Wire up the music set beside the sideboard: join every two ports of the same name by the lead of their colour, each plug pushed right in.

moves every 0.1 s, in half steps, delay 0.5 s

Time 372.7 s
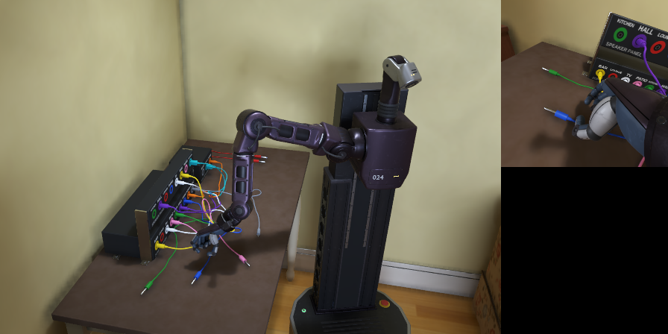C529 R464748553484591461408500539013t514521591i514558592m505536562r492534555l482532550e504647585

R487522476500496500500
R482536465500496500500
R480542460500496500500
R485544467499496501500
R490542482
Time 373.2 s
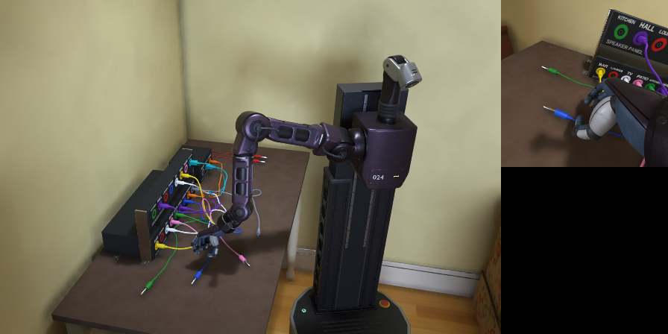C529 R464749553483591461408500539013t514521591i514558592m505536562r492534555l482532550e503649585

R499538493
R501532499500498500500
R501518499
hold
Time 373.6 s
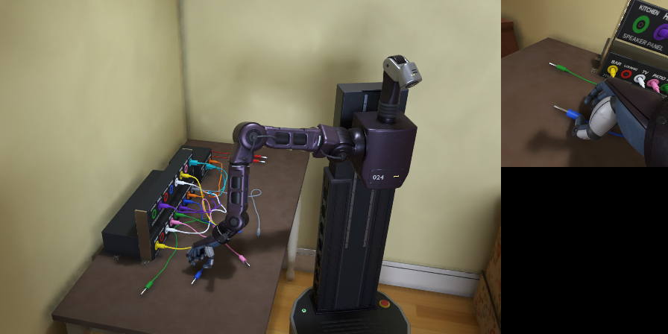C529 R460756547485591461407500537013t514521591i514558592m505536562r492534555l482532550e501657585

R503500500
hold
hold
hold
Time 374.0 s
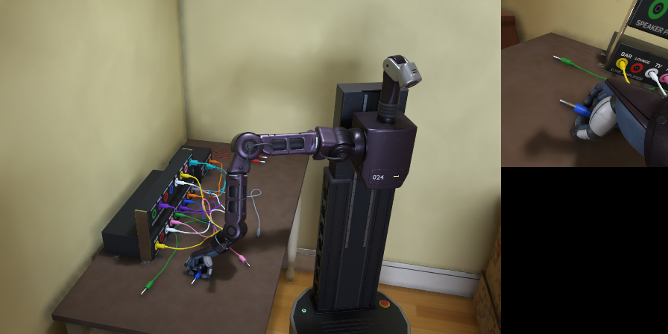C529 R459764545485591460406500535013t514521591i514558592m505536562r492534555l482532550e499667588

R501500499500498500500t500510500i500495500
R500500497500496500500
R500500497500496500500t500506500i501495500
Rt500495500i501495500
Ri501495500
Rt500499498i500497498
